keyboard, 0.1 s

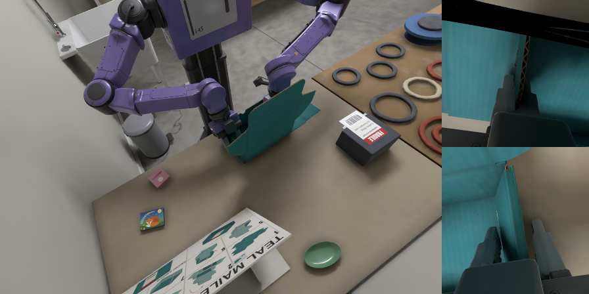R -44 624 407, 27 87 -41, -83 -1 -56, 39. L 116 629 525, 2 100 -3, -83 0 -55, 7. Base. Camera 653, -13 83 55, 99 15 0

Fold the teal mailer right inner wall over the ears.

R> a2 s2 j1 x6 L> x7
